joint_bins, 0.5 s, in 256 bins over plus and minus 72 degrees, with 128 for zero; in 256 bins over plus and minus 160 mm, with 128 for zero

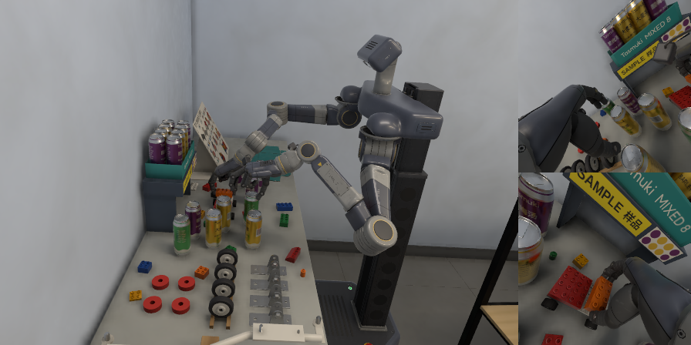R joints 5 85 -95 73 50 -74 79, 581 42 905, 0 0 -100, 100 -4 0, 57, tips 16 9 125, 24 81 125, 6 81 125, -10 43 56, -22 42 51. L joints 75 60 -69 125 39 -74 34, 493 271 1031, 37 -1 -93, -93 0 -37, 73, tips 15 -3 124, 24 -91 125, 6 -91 125, -10 -40 66, -21 -39 59. Torso joints 553. Base. Camera 485 1296 1568, -3 -91 -42, -100 0 6

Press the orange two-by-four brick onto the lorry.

129 126 127 129 127 131 127 112 128 128 128 128 128 128 128 128 128 128 128 128 128 128 128 128 128 128 128 128 128 128 193 128 128 128 128 128 128 128 128 128 128 128 128 128 128 128 128 128 128 128
